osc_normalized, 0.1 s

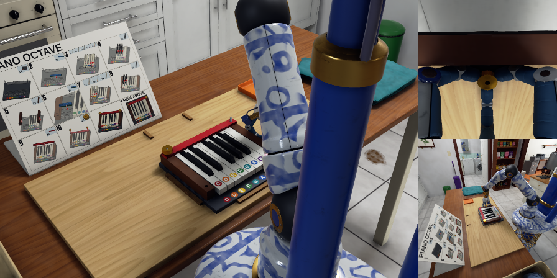R 420 -311 18, 0 0 -100, 86 -51 0, 22, tips 0 -20 132, 17 10 132, -15 8 132. Base. Camera -242 447 765, 62 -51 -59, -65 -76 -2

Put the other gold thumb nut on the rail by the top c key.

[0.000, -0.001, 0.029, 0.000, 0.000, 0.000, 0.74, 0.000, 0.000, 0.000, 0.000, 0.000, 0.000, 0.000, 0.000, 0.000, 0.000, 0.000, 0.000]
